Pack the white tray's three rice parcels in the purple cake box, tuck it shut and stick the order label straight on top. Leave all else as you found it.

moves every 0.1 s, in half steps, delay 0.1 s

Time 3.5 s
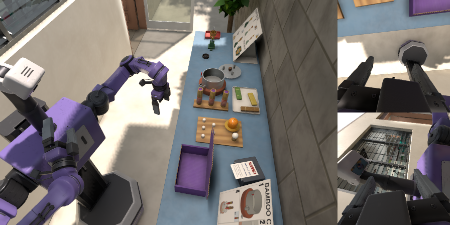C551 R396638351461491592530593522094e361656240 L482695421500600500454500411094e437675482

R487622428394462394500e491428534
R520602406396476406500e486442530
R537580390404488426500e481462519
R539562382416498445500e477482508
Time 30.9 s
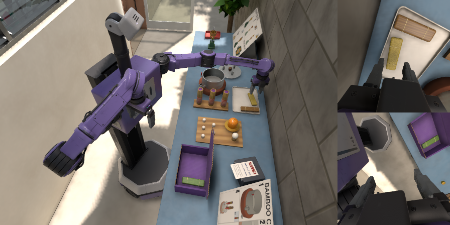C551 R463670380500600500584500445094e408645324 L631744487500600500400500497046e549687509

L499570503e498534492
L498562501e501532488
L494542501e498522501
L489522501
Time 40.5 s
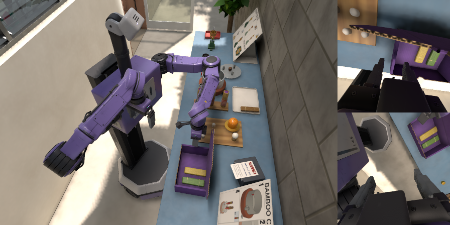C551 R463671380500600500584500445094e408646324 L525729392500600499481499402045e549672470

L556480627e510494630
L575482619e501500631
L587486612503498501500e493506624
L599490601e488514613
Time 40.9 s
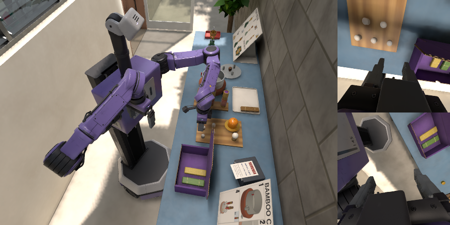C551 R463670380500600500584500445094e408646324 L534725412500600499482499402045e551671493

L608492592e484516597
L617496583e482514577
L623498577e482510564
L624500572e483512554
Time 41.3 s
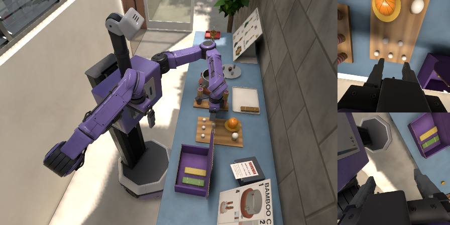C551 R463671380500600500584500445094e408645324 L552724427500600499483499402045e549673510

L624500572502498499500e485512544
L623504570e488514533
L623506570502498499505e491514525
L625510569e496516514
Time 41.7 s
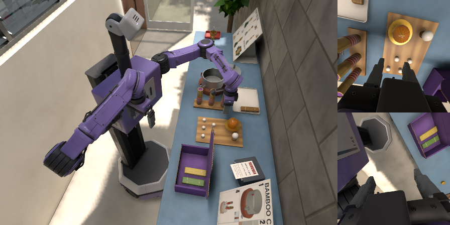C551 R463671380500600500584500445094e408646324 L572724439500600500483500401045e547675518

L624514568500498500507
L624520568
L624522568501498497506
L624528568
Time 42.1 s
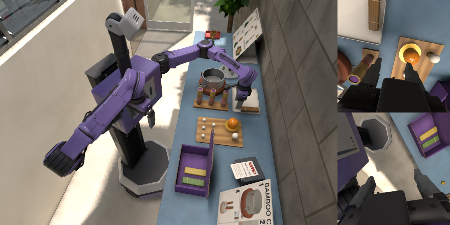C551 R463671380500600500584500445094e408645324 L593726450499600500484499401063e546677519

L622530564501500497507e514516467
L618536560e518518457
L609542555e516524449
L581550541501498497500
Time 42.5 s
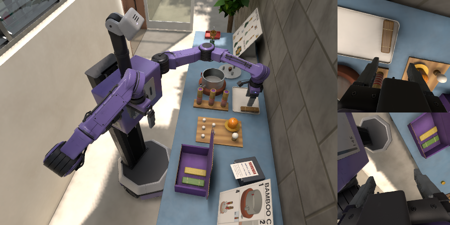C551 R463671380500600500584500445094e408645324 L612731460499600500484500401070e548680515

L547554525
L520542512
hold
L502508499
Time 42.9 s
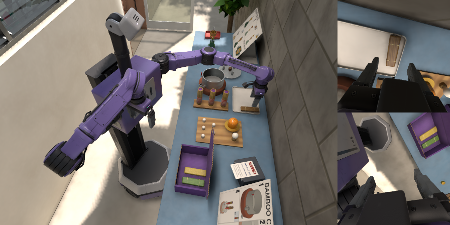C551 R463670380500600500584500445094e408645324 L621739464499600500485500401070e550683509

hold
hold
hold
L501524502500500500476
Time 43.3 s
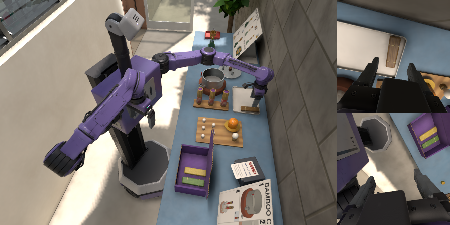C551 R463671380500600500584500445094e408645324 L621740464500600500485500401070e550683509

L502548504500498500500
L501568506
L503574505
L500570504
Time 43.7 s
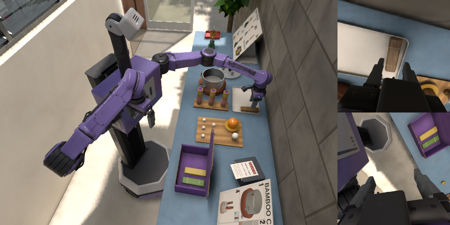C551 R463670380500600500584500445094e408645324 L621747465500600500486500401046e550685509

L499562503
L501540506
L501520511
L501506515
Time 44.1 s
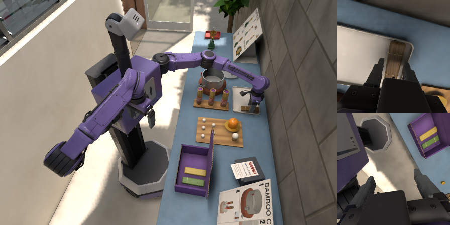C551 R463670380500600500584500445094e408645324 L621756466500600500486500401046e550688508

L501502515
L501506511
L500510504e498512501
L500514500
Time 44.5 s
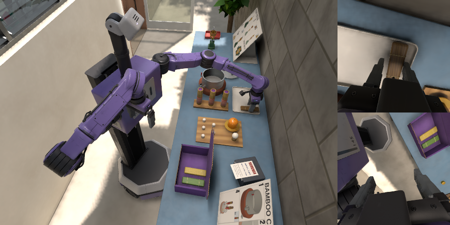C551 R463670380500600500584500445094e408645324 L621757468500600500486500401046e549688509

L501514497
L501510497
hold
hold
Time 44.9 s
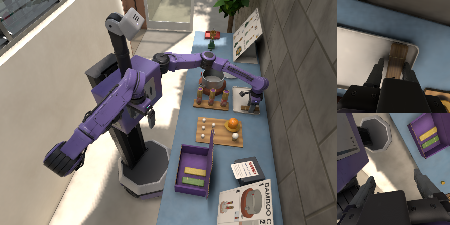C551 R463671380500600500584500445094e408645324 L621759468500600500486500401046e549690508

L498500501500498500484
hold
hold
L500500500
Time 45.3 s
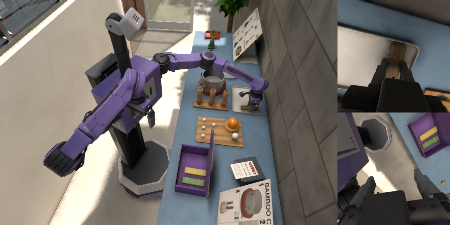C551 R463671380500600500584500445094e408645324 L621759468500600500487500401034e549690508

hold
L500500500500500500495
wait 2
L499476498500502500500
L498448496
L490412494
L476390490
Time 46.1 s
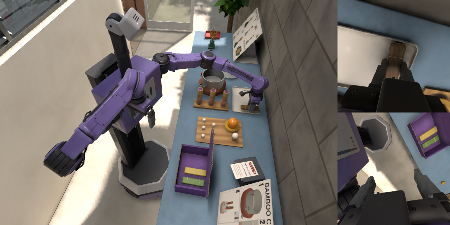C551 R464671380500600500584500445094e408645324 L621757467500600500486500401033e549689509

L447388481e487462548
L421398470e483466554
L398416461499502503500e478474557
L385428455e480478547
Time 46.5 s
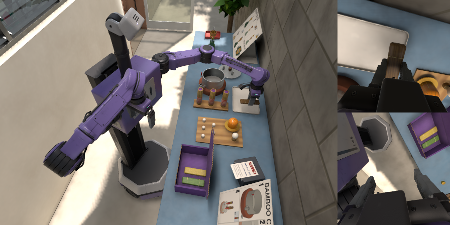C551 R463671380500600500584500445094e408645324 L615739465501600500486500401033e548683516

L380442448
L378452440501502502500
L376462432
L377470427
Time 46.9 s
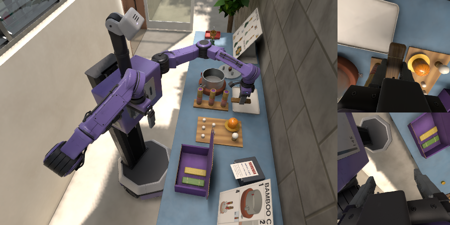C551 R463670380500600500584500445094e408645324 L596729457501600500485500401033e544679523

L376480425501502502500e504490491
L377484423e509490479
L376490421e514492470
L376492421499502503500e517488459
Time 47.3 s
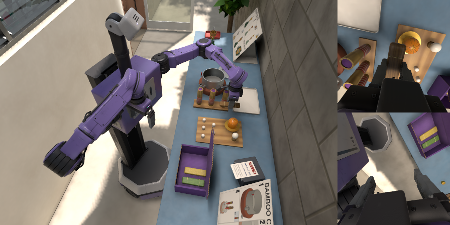C551 R463671380500600500584500445094e408645324 L576725445501600500484500401033e545677522

L376494421e518484449
L375496422e520484440
L375500422e521486432
L376502421500502500500e520484423
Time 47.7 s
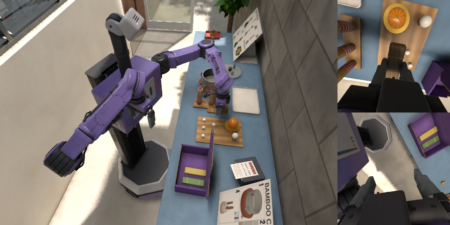C551 R463671380500600500584500445094e408646324 L556724432500600500483500401033e548674515

L382506415e519486408
L391510406e516488394
L405514394498502501500e509490377
L422518383e501496366
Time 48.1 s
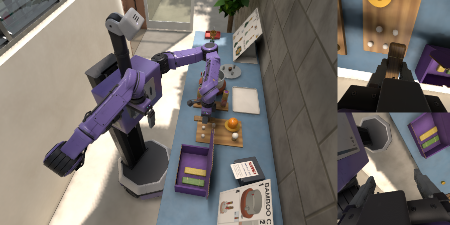C551 R463670380500600500584500445094e408645324 L537724418501600501482501402033e551672500

L443524372498502501500e493506363
L463528366498502501500e483516362
L479530362e473518369
L487530364e465522374
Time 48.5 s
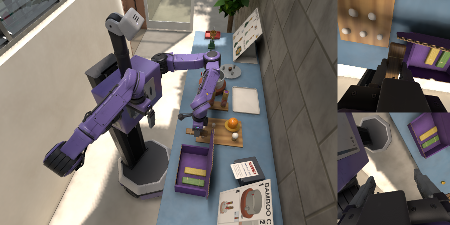C551 R463670380500600500584500445094e408645324 L526728398500600501482501402033e550672478

L492528379497502499500e462526391
L496522403
L497514438
hold
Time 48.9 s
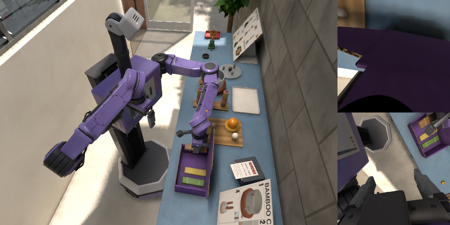C551 R463670380500600500584500445094e408645324 L524733378500600501481501402033e545675459

L502502490
hold
hold
hold
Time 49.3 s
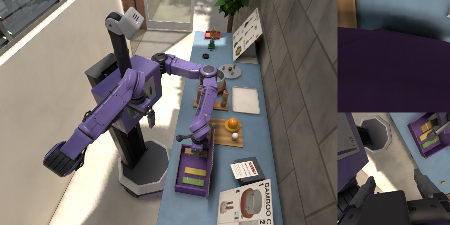C551 R463671380500600500584500445094e408645324 L524734374500600500480500402033e543676456

L497524499
L496550500
L498582501e499548498
L503600501e498558496
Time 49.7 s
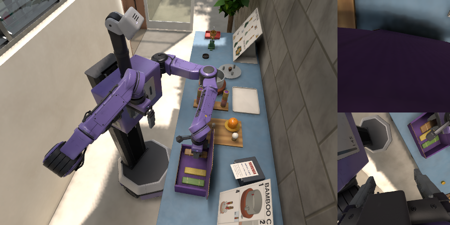C551 R463671380500600500584500445094e408645324 L524737374500600500481500402033e543677456

L505600502498498501500e499558503
L504586500e496550497
L504568500e496540502
L503552501e496534500
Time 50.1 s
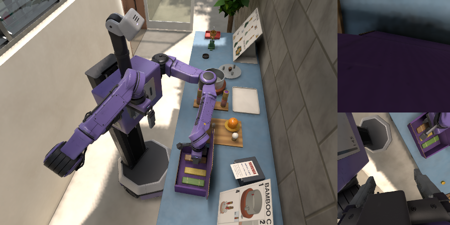C551 R463670380500600500584500445094e408646324 L524752374500600500481500402033e543686455

L503532501e497520499
L500516500500500500512
L500506500
hold
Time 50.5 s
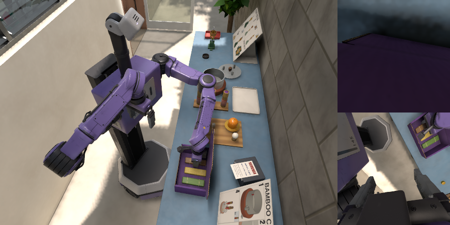C551 R463671380500600500584500445094e408646324 L525759374500600500481500402038e542691455

hold
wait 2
L500476500
L500452500500502500500
L498424501497508499500e509458509
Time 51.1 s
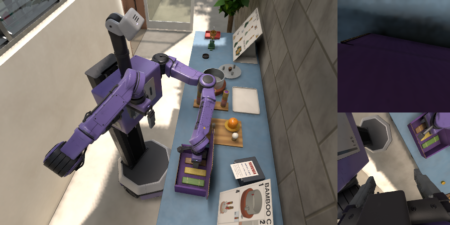C551 R463671380500600500584500445094e408646324 L525759374500600500481500402045e542690455

L493408504496518497500e509454509
L489402508493528495500e513458520
L488406516491538496500e513460529
L490420532490542494500e522472545
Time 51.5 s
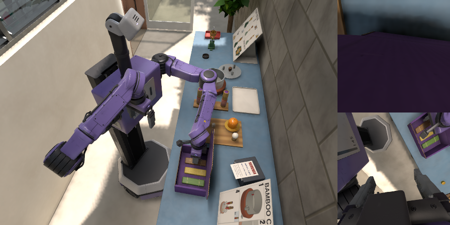C551 R463671380500600500584500445094e408646324 L524745374501600498474498404045e544683457

L494438548490544494500e526480561
L495452568490544494500e530492577
L498460581490544494503e529498589
L498464590490546494500e528504600
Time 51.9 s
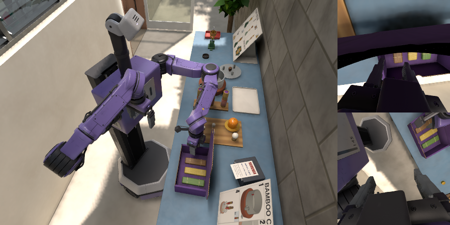C551 R463671380500600500584500445094e408646324 L522734381503600491451493413045e548679466

L498468594488546495503
L496468595488546495500
L496470595490544494500
L496472586493540495500e503506600
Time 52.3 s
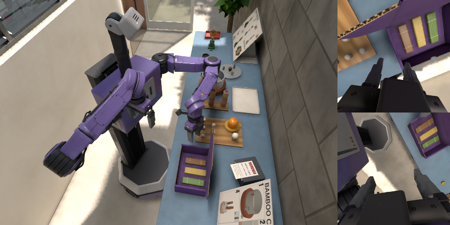C551 R463671380500600500584500445094e408645324 L522728396503598483430490429049e552680483

L497476574494536497500e498508590
L499484550496524497500e496508561
L501492527
hold
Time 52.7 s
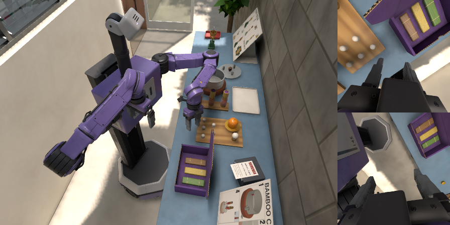C551 R463670380500600500584500445094e408646324 L522723408502597477417489446049e552681498

hold
hold
hold
R500496500 L500496500
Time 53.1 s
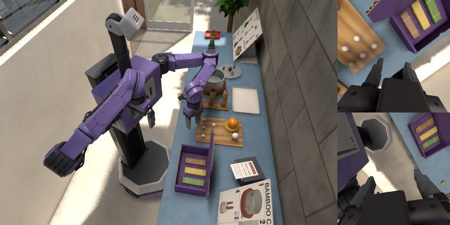C551 R463671380500600500584500445094e408645324 L522723409501597477416489447049e552681499

R500484500e500484500 L500484500e500486500
R500468500e500468500 L500468500e500468500
R500450500e501450502 L500448500e501452502
R498436501e499440503 L498436501e500440500
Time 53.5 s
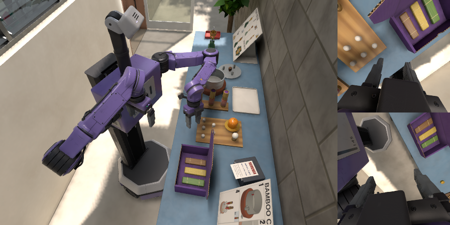C551 R463667380500600500584500445094e408643324 L522720409501597477416489447049e552679499

R498432501e499438503 L498434501e500438500
R498436501e499440503 L500438500e500438500
R500446500e500444500 L500446500e500444500
R500444500e500444500 L500444500e500444500
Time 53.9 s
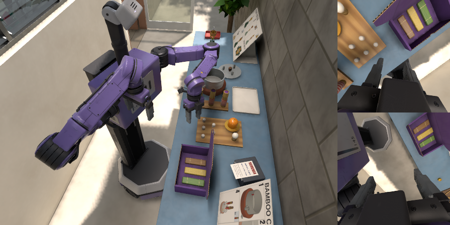C551 R463657380500600500584500445094e408634324 L522709410501597477416489447049e552669499

R500444500e500444500 L500444500e500444500
R500450500e499448498 L500448500e500448500
R500464500e500458496 L500464500e500460500
hold
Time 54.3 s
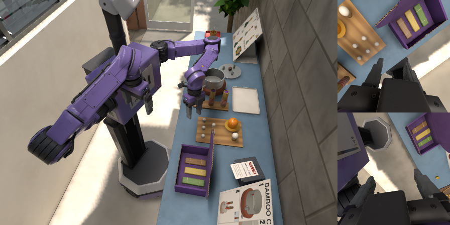C551 R463648380500600500584500445094e408624324 L522700410501597477416489447049e552660499

hold
hold
hold
hold
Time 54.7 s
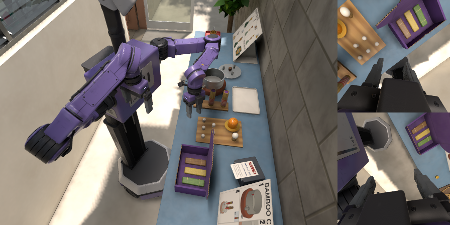C551 R463647380500600500584500445094e408622324 L522699409501597477416489447049e552657499

hold
B500500501
B500500507
B500500517
R501500502 B500500528
L502498504 B500500537
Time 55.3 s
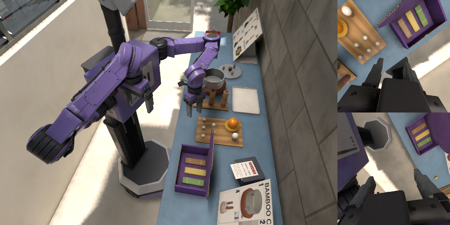C551 R465647380500600500585500447094e411621324 L522699411502597478417489445049e550657502

B500500545
B500500553
R501500502 L499500503 B500500560
B500500567
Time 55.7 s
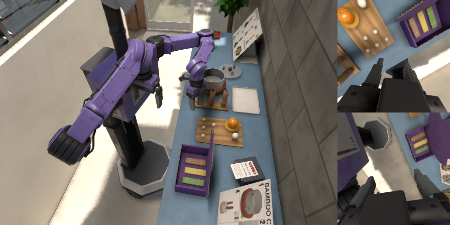C551 R473647385500600500591500458094e427621322 L527699424505597478424489435049e543657517

B500500573
R501498502 B500500577
B500500580
B500500582
